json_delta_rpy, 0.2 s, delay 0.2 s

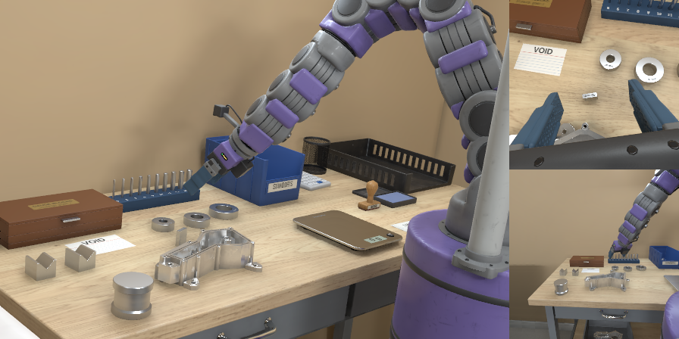R 599 174 147, 64 17 -75, 30 -95 4, 82. Camera -564 1330 634, 64 -72 -26, -72 -68 11

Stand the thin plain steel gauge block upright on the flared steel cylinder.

{"arm": {"position": {"x": -1.3, "y": 1.0, "z": -5.3}, "rotation": {"roll": 0.1, "pitch": 0.3, "yaw": -0.3}, "grip": 0.84}}
